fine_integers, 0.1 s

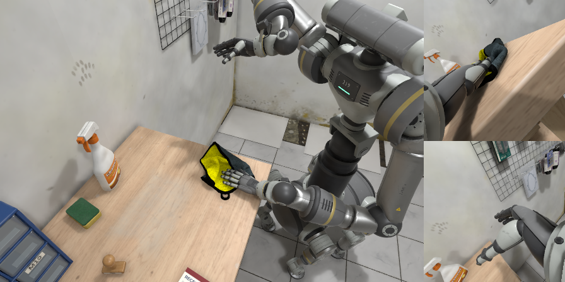R 489 -238 1271, 92 -10 -38, -14 -99 -6, 81, tips 13 -10 103, 18 89 104, 3 90 105, -11 90 102, -24 88 86. L 499 -11 840, 19 -34 -92, -47 79 -39, 25, tips 45 -88 62, 22 -121 81, 3 -129 85, -15 -122 81, -33 -103 72. Camera 804 466 1653, -26 -66 -71, -92 38 -1
48931,-23793,127096,25796,-2266,17315,8060,1252,-1035,10329,1776,8898,10428,330,8962,10528,-1055,8989,10218,-2365,8784,8576,49919,-1100,83982,-7965,28789,-5865,2465,4482,-8780,6170,2243,-12062,8090,331,-12949,8468,-1511,-12204,8143,-3312,-10309,7210

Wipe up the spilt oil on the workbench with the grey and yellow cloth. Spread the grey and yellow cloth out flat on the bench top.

48948,-23806,127107,25794,-2269,17316,8060,1252,-1034,10329,1776,8898,10428,330,8961,10529,-1056,8989,10218,-2365,8784,8576,46159,-2018,83375,-7856,28894,-5606,2617,4967,-8436,6473,2319,-11963,8244,400,-12770,8709,-1516,-12210,8149,-3310,-10380,7139
